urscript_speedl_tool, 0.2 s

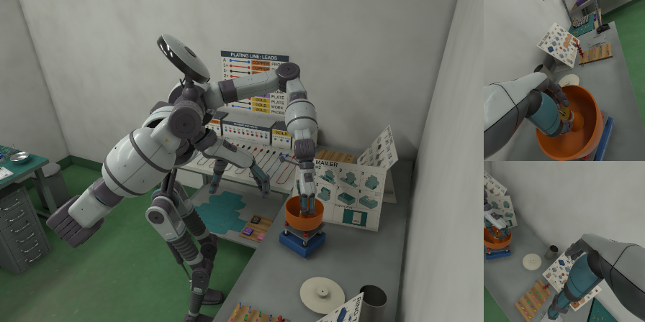R -29 553 788, 1 100 0, 99 -1 -11, 119, tips 21 -14 152, 30 130 154, 6 130 155. L 237 923 1164, 0 100 0, -13 0 99, 29, tips 21 -32 153, 33 -84 153, 9 -80 154. Base. Camera 1127, -2 51 86, 100 3 0

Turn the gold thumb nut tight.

speedl(in_tool([0.000, 0.000, 0.000, 0.00, 0.00, 0.00]), a=5) # right
rq_move(0) # right
set_thumb([0.000, 0.000, 0.000]) # right
set_index([0.000, 0.000, 0.000]) # right
set_middle([0.000, 0.000, 0.000]) # right
speedl(in_tool([0.001, 0.003, -0.002, 0.00, -0.01, -0.84]), a=5) # left
rq_move(186) # left
set_thumb([-0.001, 0.007, -0.002]) # left
set_index([0.000, 0.000, 0.000]) # left
set_middle([0.000, 0.000, 0.000]) # left
set_base([0.000, 0.000, 0.00])
